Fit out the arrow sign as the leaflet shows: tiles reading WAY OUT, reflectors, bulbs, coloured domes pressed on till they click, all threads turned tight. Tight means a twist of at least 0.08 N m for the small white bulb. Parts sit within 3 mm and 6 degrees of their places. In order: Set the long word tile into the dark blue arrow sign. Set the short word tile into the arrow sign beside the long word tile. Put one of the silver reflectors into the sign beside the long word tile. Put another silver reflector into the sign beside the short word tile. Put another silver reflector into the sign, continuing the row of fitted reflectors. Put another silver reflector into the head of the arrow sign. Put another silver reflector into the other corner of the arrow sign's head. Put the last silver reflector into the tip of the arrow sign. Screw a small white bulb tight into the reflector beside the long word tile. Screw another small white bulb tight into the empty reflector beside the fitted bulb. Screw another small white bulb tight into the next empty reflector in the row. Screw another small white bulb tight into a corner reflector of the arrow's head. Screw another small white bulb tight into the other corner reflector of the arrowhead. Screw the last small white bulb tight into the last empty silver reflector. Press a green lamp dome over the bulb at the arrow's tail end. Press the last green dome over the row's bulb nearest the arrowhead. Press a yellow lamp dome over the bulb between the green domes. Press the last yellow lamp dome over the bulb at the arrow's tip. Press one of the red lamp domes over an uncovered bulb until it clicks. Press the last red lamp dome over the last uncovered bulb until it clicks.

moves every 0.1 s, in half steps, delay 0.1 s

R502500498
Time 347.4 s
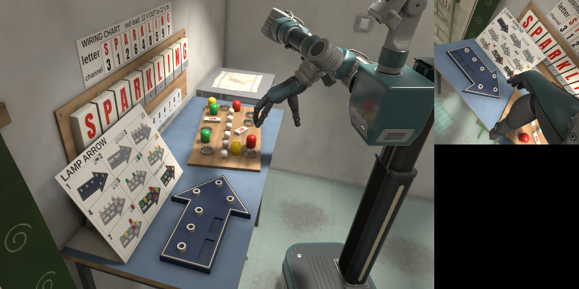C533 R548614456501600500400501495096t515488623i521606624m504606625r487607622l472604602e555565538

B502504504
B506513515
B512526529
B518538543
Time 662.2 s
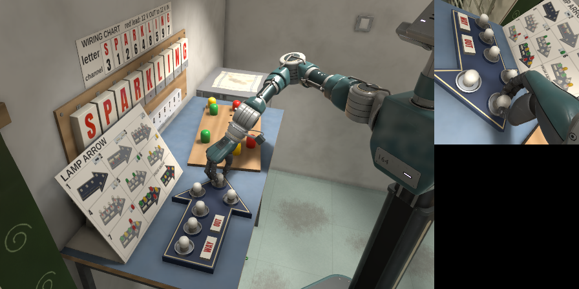C533 R509673467500600501412500452018t515531624i525564626m506563625r490542556l478541551e575603542

R503502492498590502500e452500473
R501502492498600502500e433496457
R501502492500608500500e418496440
R499502492500614500500e415498428
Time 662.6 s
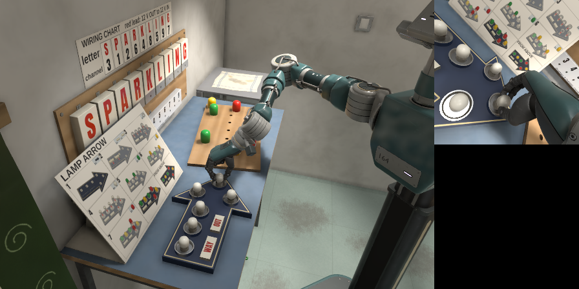C533 R509673467500600500401500514019t515530624i524564626m506563625r490543556l478541551e565603535

R499500492500614500500t504518494i498488496m500491496
R499500492500578500500t502508498i499495499m500496499
Rt501500500i500501500m500501500
Rt501499500i500501500
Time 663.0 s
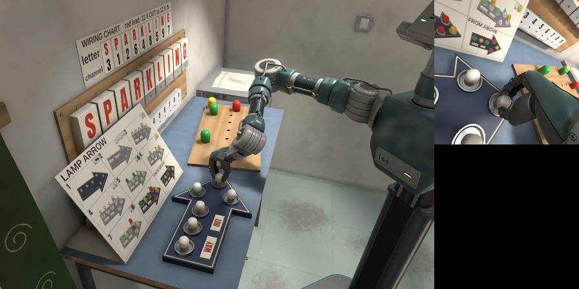C533 R509673466500600500435500576019t514530624i524564626m506563625r490543556l478541551e549603520

R500500496500496500500t501499500i500502500m500501500
R500502496502466500500t501498500i500502500m500502500
R500502496502422502500t501496500i500504500m500503500
R502500498500394502500t500494500i500505500m500506500r500498504l500500503
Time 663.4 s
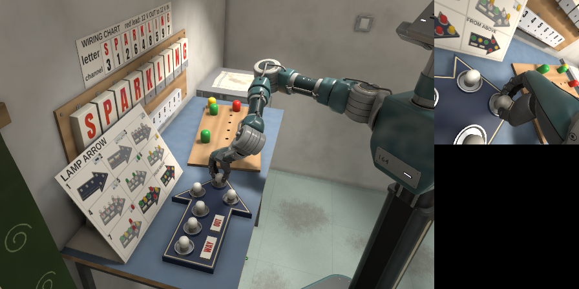C533 R509673466500600500430500571024t515528624i524567626m505566625r490543556l478541551e550603521

R504500500500386500500m501506499l500499503
R504500500502392502500i499502500m501503500r500498507l501498506
R502500498500402502500r500499504
R502500498500410500500r500500504l500500503
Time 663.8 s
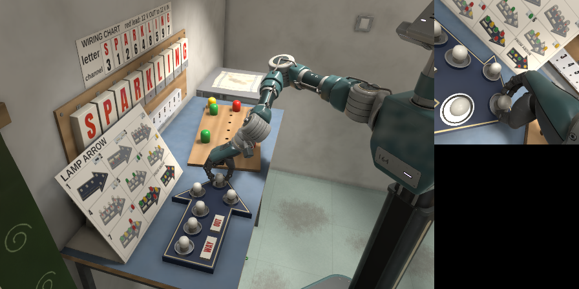C533 R509674466500600501400500502035t515522624i524572626m506572625r490541560l478540555e567603536

R500500500500418500500r500500502l500500502
R500500500498426502500r500500502
R498502498498432502500r500500502
R498502498500434500500l500500501
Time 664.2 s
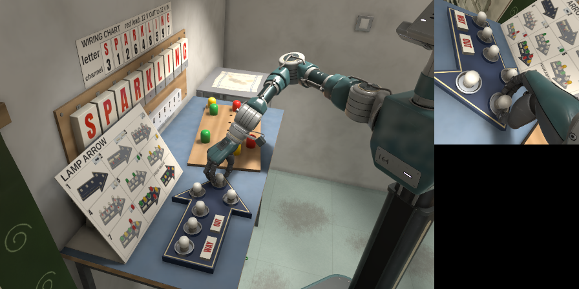C533 R509674466500600501417501445035t514522624i524572626m506572625r490541564l478539559e576603542

R498502498500434500500
R500500498500432500500r500499500
R500500498500428500500
R500500496500420500500
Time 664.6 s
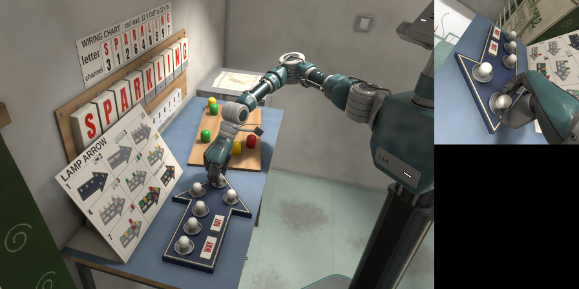C533 R509674467500600501452501412035t514522624i524572626m506572625r490541566l478539560e574603541

R500502494500412500500
R500500494502402500500
R500500496502392500500e424494445
R500500496502388500500
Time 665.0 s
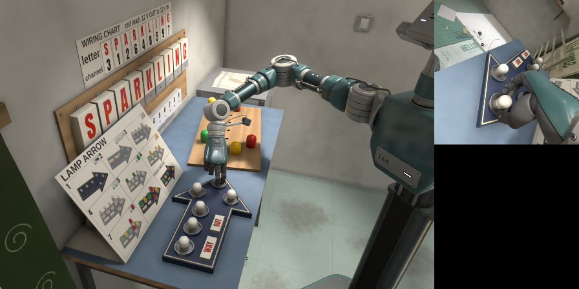C533 R509673467499600501513501401035t514522624i524572626m506572625r490540566l478539560e565604535

R498500496502386500500e423494427
R502504496504386498500
R500500498504386500500
R502502498504384500500e449498430
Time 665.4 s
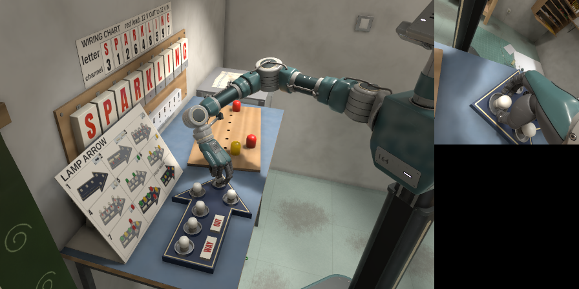C533 R508673466499600500581500441035t514522624i524572626m506572625r490540566l478539560e549602520

R502502498504390500500
R500500498504426500500
hold
hold
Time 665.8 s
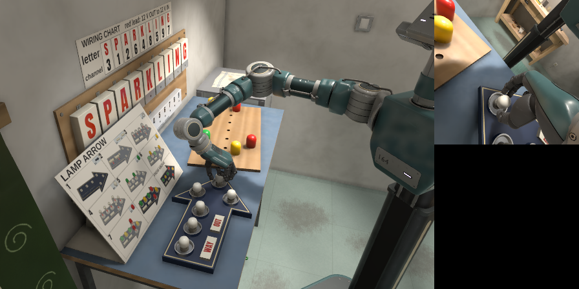C533 R508673466500600499600500509035t514522624i524572626m506572625r490540566l478539560e541602508

R502502500502500500500
Rt501502500i500496499m500498500
R502500498500504500500t501507500i500490499m500492500
R504500498500512500500t500511500i500487500m500488500
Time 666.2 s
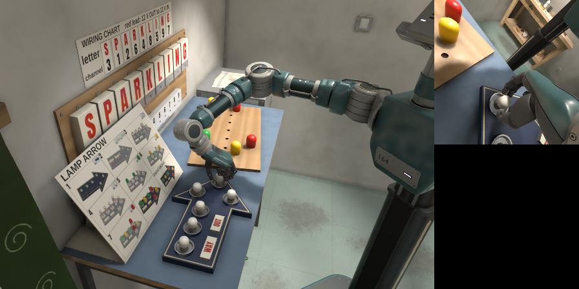C533 R508674466500600500599500512034t515522624i524571626m506572625r490540566l478539560e541602508

R504502500500546500500t500510500i500493500m500489500e516502527
R502502500500586502500t500501500i500499499m500499499
R502504500498610502500t502511497i499495498m499496497r500501499l501500499
R502504500498616500500t503523492i498489496m499489494r500500497l501500497e555504574
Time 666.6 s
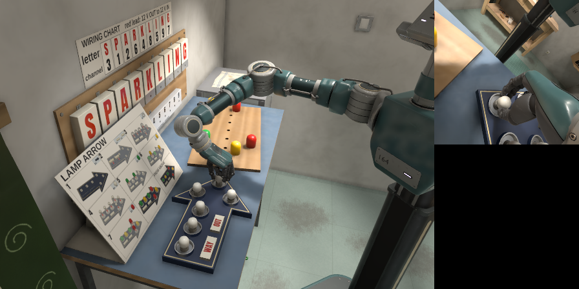C533 R509673466499600501598501479021t514528625i524563626m507564626r490540566l478539560e544602513

R502502500498616500500t504531487i497484494m499485493
R504502500498614500500r500500497l501500497
R504502500498614500500t505530488i497483494m499483493r500500497
R502502500498614500500r500500497l500500498
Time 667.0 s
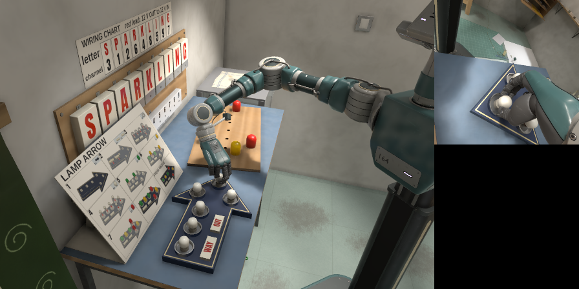C533 R509674467499600501551501414018t514530624i524563625m506564625r490540562l479539556e556603528

R502502500498604502500r500500497l500500498
R502502500498594502500
R502502500498586500500i497482494r500501498l500501498
R502502498498576500500
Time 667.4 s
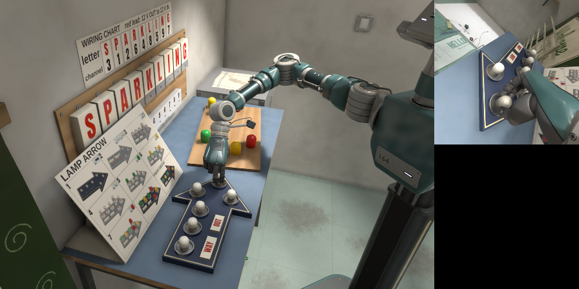C533 R509674466500600501478501402018t515531624i524563625m505564625r490540559l479539554e570603539

R504502498500570500500
R504502498500568500500t503529488r499501498l500501499
R504502498500568500500
R504504498500568500500
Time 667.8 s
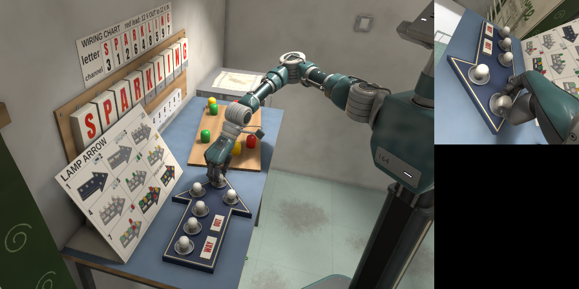C533 R509674466500600500432500427018t516531624i524563626m505564625r490541557l479541552e576602542

R502504496500570500500i497481493r500502499l500501499
R502502496500576500500
R502502496500586500500
R502502496500594500500
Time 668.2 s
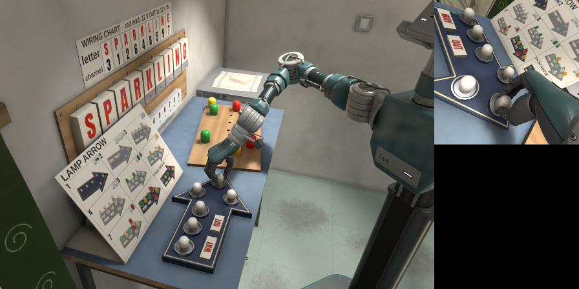C533 R509674466500600500405500469018t515531624i523563626m505564625r490543556l478542551e573603540

R502502496500604500500e425500451
R500502496500612498500
R500502496502614498500e415496424
R502502496502604498500t501521492i498487495m501489495
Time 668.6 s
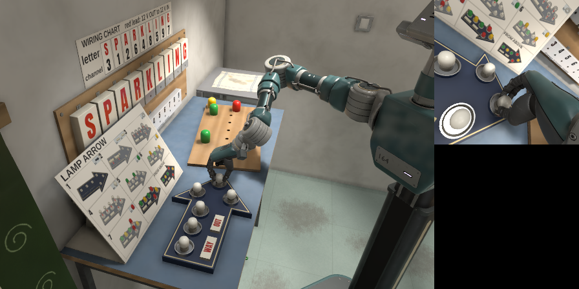C533 R509674466499600499409500541018t515530624i523563626m505563625r490543556l478542551e558603529

R502502496502560500500t500506498i500496499m500497499
Rt501500500i500501500m500501500
R504502498500498498500t501499500i500502500m499501500
R502502498500486498500t501499500i499502500m500501500
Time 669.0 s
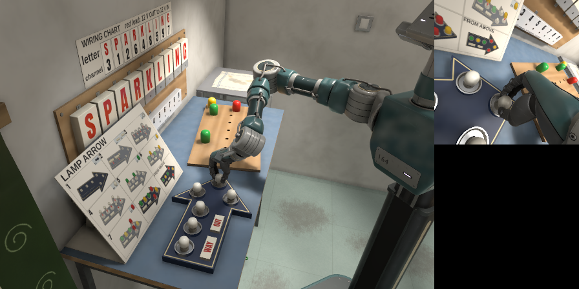C533 R508674466499600500437499578021t515529624i524564626m505565626r490543556l478542551e549604519

R502502498502450500500t500498500i499502500m500502500
R502502498502410500500t500494500i500506500m500506500r500499502l500499501
R504500500502390500500t500493500i500506499m501508499r500498504l501498503
R504500500500388500500t500495500m501504499r500499503l501498506
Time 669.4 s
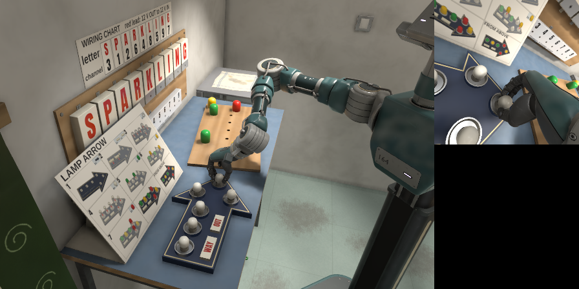C533 R509674466500600500414500552027t515526624i523568626m505568626r490543556l478542551e555604526

R504500500500394502500t500498500i500501500r500499506l500499504
R502500500500402502500
R500500500500414502500r500500503l500500502
R500500498498424502500r500500502
